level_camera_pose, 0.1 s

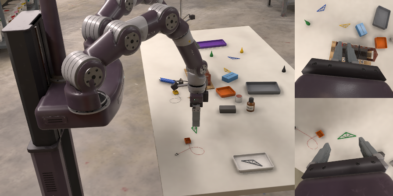R 149 796 1239, -1 100 -1, 13 1 99, 90. L 213 704 1778, 65 76 5, 7 0 -100, 15. Base. Camera 1660, -3 49 87, 100 6 0
R537699560499600499513501599090 L553676694565576505507500400015 B500500500

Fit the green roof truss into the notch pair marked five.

R537700560499600499514501599090
